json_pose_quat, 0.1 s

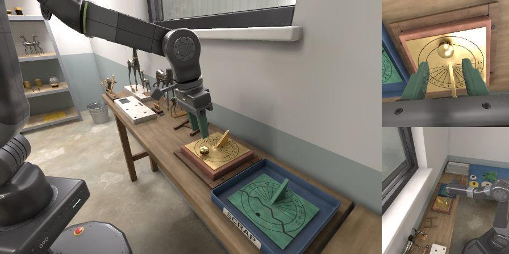R 574 162 127, 17 8 -98, -60 80 -4, 43. Camera 626 -292 383, -15 87 -47, 99 15 -3
{"arm": {"position": [0.574, 0.162, 0.127], "rotation": [0.094, -0.319, 0.943, 0.009], "gripper": 0.043}}

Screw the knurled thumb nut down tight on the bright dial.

{"arm": {"position": [0.562, 0.157, 0.158], "rotation": [0.176, -0.315, 0.932, 0.017]}}
